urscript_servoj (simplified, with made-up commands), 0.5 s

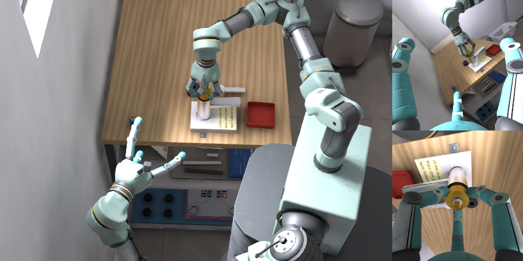R joints 110 61 -106 116 -115 105 -138, 427 -318 147, 1 -1 -100, 93 -37 1, 33, tips 0 -25 146, 20 13 146, -20 12 146. L joints 51 25 -17 104 -92 91 -152, 461 41 335, -11 -99 -7, -99 11 -2, 142, tips 0 82 147, 71 -41 147, -71 -41 147. Torso joints 309. Base. Camera 126 766 1535, 17 -55 -82, -95 -31 1
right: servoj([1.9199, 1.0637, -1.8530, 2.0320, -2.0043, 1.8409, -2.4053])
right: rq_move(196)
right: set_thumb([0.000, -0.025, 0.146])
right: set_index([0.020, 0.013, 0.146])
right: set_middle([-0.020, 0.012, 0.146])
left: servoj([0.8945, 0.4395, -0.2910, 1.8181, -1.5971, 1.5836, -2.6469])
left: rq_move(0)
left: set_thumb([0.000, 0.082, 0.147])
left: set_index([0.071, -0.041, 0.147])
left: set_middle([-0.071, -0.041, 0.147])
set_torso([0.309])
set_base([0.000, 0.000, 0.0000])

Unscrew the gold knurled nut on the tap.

right: servoj([1.9277, 1.0615, -1.8639, 2.0294, -1.9945, 1.8298, -2.5801])
right: rq_move(172)
right: set_thumb([0.000, -0.033, 0.147])
right: set_index([0.027, 0.016, 0.146])
right: set_middle([-0.028, 0.016, 0.147])
set_base([0.000, 0.000, -0.0001])
